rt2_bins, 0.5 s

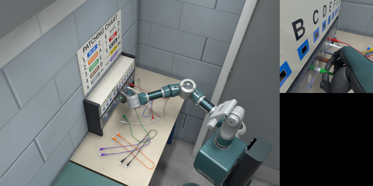R 724 17 106, 52 15 -84, 37 -93 6, 0, tips 18 35 106, 19 56 108, 6 45 63, -10 43 56, -22 42 51. Base. Camera -102 791 1345, 46 -52 -72, -72 -69 4

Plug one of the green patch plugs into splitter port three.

0 131 130 128 128 128 123 255 128 130 126 129 125 126 128 128 128 128 128 128 128 128 128 128 128 128
